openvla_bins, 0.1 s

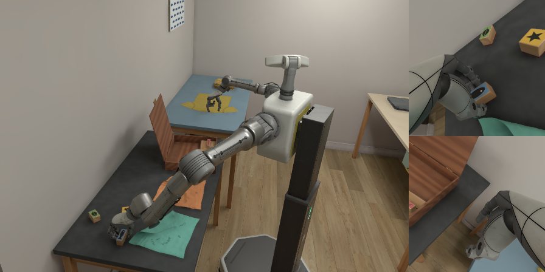R 67 -189 2356, 5 93 36, -100 5 -1, 34, tips 13 16 134, 16 85 135, 7 47 80, -11 43 71. L -368 444 1463, -5 89 46, 99 10 -10, 32, tips 14 -26 134, 25 -74 135, 7 -74 135, -11 -73 132. Base. Camera 1118, 4 -88 -46

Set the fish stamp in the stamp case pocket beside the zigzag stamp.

128 128 128 128 128 128 84 128 128 128 128 128 128 128 128 128 128 128 128 128 128 128 128 128 128 56 128 127 128 128 129 128 128 129 128 128 129 128 128 128 128
